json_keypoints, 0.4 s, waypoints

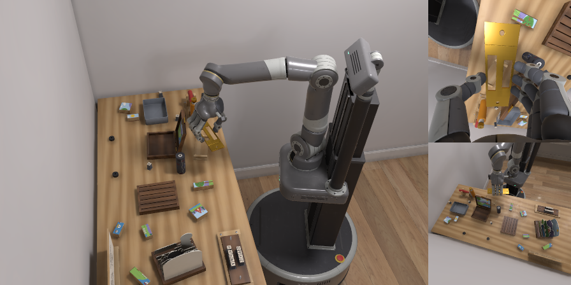R 488 48 177, 9 1 -100, 84 53 8, 54, tips 0 -40 176, 30 37 178, 0 37 178, -30 37 178. Base. Camera 365 1373 1433, 5 -71 -71, -100 -8 1
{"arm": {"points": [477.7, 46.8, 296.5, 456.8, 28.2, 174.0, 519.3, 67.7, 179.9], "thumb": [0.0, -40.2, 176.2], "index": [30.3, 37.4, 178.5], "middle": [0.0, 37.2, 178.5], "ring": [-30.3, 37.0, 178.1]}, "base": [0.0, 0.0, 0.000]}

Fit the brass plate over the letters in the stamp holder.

{"arm": {"points": [463.6, 116.4, 305.5, 460.4, 93.9, 184.0, 489.3, 145.9, 188.2], "thumb": [0.0, -28.1, 173.6], "index": [30.3, 31.1, 177.4], "middle": [0.0, 30.3, 177.4], "ring": [-30.3, 30.8, 177.2]}, "base": [0.1, 0.0, -0.001]}
